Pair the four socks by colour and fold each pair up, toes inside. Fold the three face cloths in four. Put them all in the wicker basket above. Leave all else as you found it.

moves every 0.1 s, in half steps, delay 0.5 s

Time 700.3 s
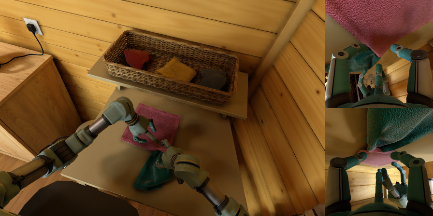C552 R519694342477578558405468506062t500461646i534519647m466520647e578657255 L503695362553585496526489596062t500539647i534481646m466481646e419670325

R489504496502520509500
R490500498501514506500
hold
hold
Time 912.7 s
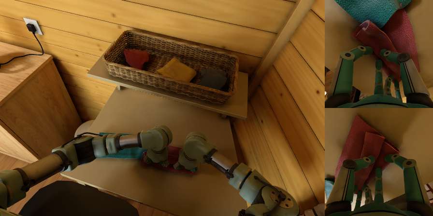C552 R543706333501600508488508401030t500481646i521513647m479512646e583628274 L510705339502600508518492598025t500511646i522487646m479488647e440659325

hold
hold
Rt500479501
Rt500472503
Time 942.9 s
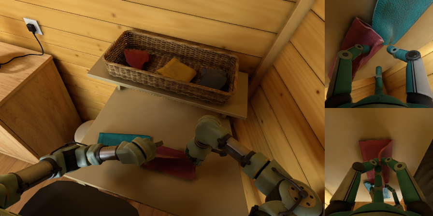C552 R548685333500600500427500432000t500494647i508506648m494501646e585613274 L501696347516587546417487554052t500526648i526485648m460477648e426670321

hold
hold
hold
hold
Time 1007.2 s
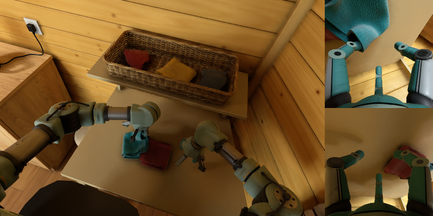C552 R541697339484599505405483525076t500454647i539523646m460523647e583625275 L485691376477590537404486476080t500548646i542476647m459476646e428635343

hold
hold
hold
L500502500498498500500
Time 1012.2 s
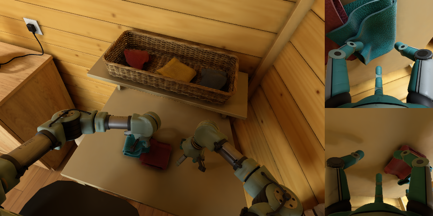C552 R541697339484599505405483525076t500454647i539523646m460523647e583625275 L488699366482593533402486486080t500548646i541476647m459476646e428642340

L494494480
L496494481i502499500
L495494485
L497492487
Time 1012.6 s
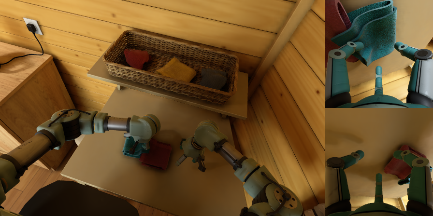C552 R541697339484599505405483525076t500454647i539523646m460523647e583625275 L487699363482593533402486486079t500548646i541477647m459476646e428642341

L496486491i501500501
L495478495
L493468494
L493460496
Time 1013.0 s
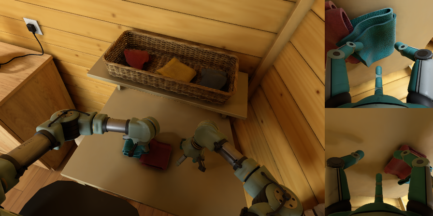C552 R541697339484599505405483525076t500454647i539523646m460523647e583625275 L487699361482593533402486486080t500548646i541476646m459476646e427643341

L493460496i499500500
L495468497
L495478497
hold
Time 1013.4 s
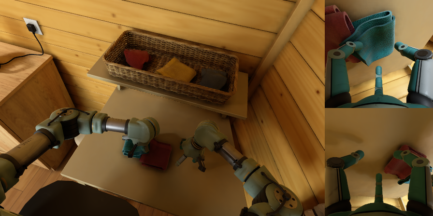C552 R541697339484599505405483525076t500454647i539523646m460523647e583625275 L487697359482593533402486486080t500548646i542476647m459476646e427641341

hold
hold
hold
R492496500t500503500i497498500m504498500 L494498501497502497500t500495500i496503500m504503500
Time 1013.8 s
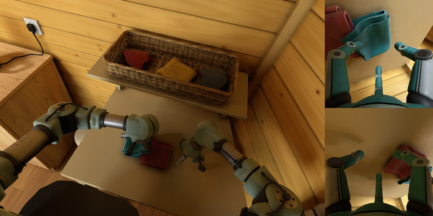C552 R541697339484599505405483525076t500454647i539523646m460523647e583625275 L486691359482593533402486486080t500548646i542476647m459476646e426636343

R485498501t500512498i486491497m515491497 L489500504493506492500
R472498504t500504499i495497499m505497499 L480504508486510487500t500499500i499501500m501501500
R464498507t500499500i502501501m498501500 L471506512479516481500t500492499i489506498m511506498
R453498508 L464510517474520478500t500499500i499501499m501500500e424554492
R448500511 L459512520471522475500t500492499i491505498m509505499
R446502511 L459516520469522473500t500503501i504498501m496498501
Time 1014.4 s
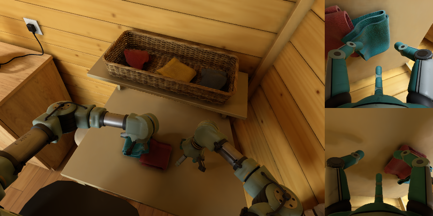C552 R541697339484599505405483525075t500455647i539523646m461523647e583625275 L486690359482593532402486487078t500547646i541476647m459476646e426635344

R448502511 L459516520469522473500
R453502508 L464518517473522476500
R459502508500500498500 L468518516478518479500i502499500
R471504504 L477520509485514484500
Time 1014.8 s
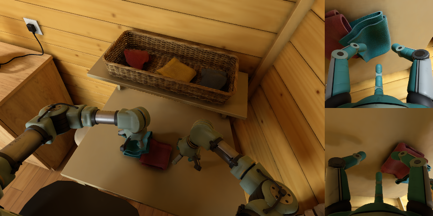C552 R536697340484599505405483525066t500458646i536521646m465520646e581626278 L482692361493597524400493495063t500540646i534481646m466481646e417641344

R481506502 L485520505490508490500
R492512500 L492524500
R496518499 L498526500
R498524498 L498530498
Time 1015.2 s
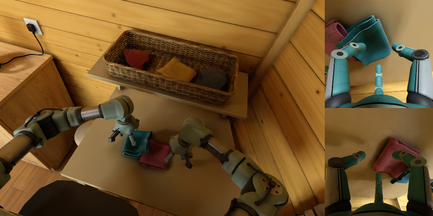C552 R528698343484599505405483525069t500458646i537521647m463521646e577627283 L476695364509599506401509508069t500543647i537479647m464479647e404648342

R498528498 L500530498
R500528498 L500526498
R498524498 L498524498
R498518498 L498518498
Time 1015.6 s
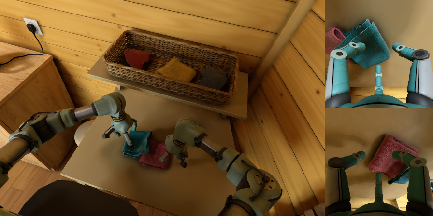C552 R524699343485599505405484525069t500458646i537521647m463521646e575628285 L474699365517599498402517513070t500543647i537479647m463479647e400652339

R498514498 L498514498
R500510500 L498510498
R500510500 L498510500
R498508500 L498508500
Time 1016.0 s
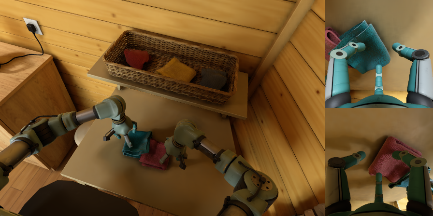C552 R524704343484599505405484525069t500458646i537521647m463521646e574631285 L474704365517599498402517513070t500543647i537479647m463479647e400655338

R498508498 L498508500
L498506498
R498504498m499500501
hold
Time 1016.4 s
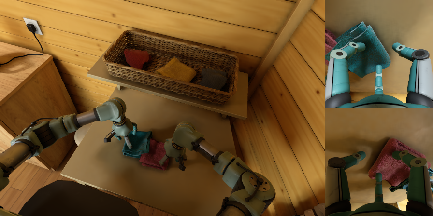C552 R524707343484599505405484525069t500458646i537521647m463521646e574633285 L474707365517599498402517513070t500543647i537479647m463479647e400657337

hold
Rm499500500
Li500499500
hold
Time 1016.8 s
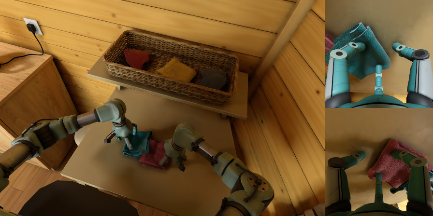C552 R524709343484599505405484525069t500458646i537521647m463521646e573633285 L474709365517599498402517513070t500543647i537479647m463478647e401658336

hold
Rt500505500i496498500m504497500 Lt500494499i496502500m504503500
L500502498
R498502500500500500500i496498500 L500502498500500500500t500494500i496502500m504503500
R496502499500500502500t500504500i496497500m504498500 L500502498500500498500t500496500i496502500m504503500
R496502499501500504500t500504500i495497500m504498500 L502502498499500496500t500497500i496502500m504503500
R494502499501500504500m504498500 L502502498499500494500i496502500m505502500
R497502497501500504500t500502500i496498499m504498499 Li496502500m505502500
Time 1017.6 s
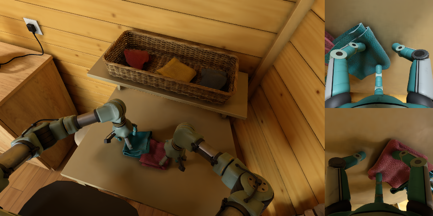C552 R524709343484599505405483525066t500460646i536521647m464521647e573634285 L474709365517599498402517513067t500540647i536479646m464479647e401658336

R497502497501500504500t500512497i484491495m516491495 L500500498499500496500t500493499i492504498m509504498
Rt500502499i496498499m503498499 Lt500499500i497501500m503501500
R498500498t500509498i487493497m512493497 Lt500494499i491505498m509505498
Rt500494502i505504503m495503503 Lt500503501i500500501m499500501
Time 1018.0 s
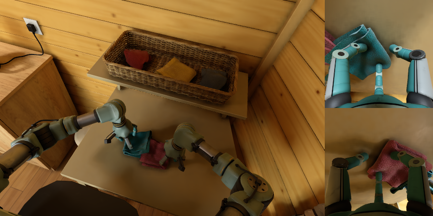C552 R524709344482598505405482525058t500465646i533519647m467519647e573634285 L474709365519598498403519513059t500535646i533481646m466481647e400658336

Rt500494502i507504503m494504503
Ri509505503m492505503
Ri507504502m493504502 Li502499501m497499501
Ri506503501 Li502499501
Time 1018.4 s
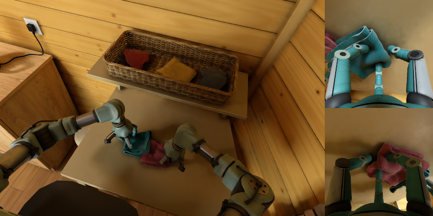C552 R523709344480598506406479525042t500471645i525514645m474515644e574635284 L475709365521598497403521513050t500531646i530483646m471483646e400659335

hold
Ri503501500 Li502499501m498499501
hold
Rt500505500i496497500m504497500 Lt500494500i496502500m504502500
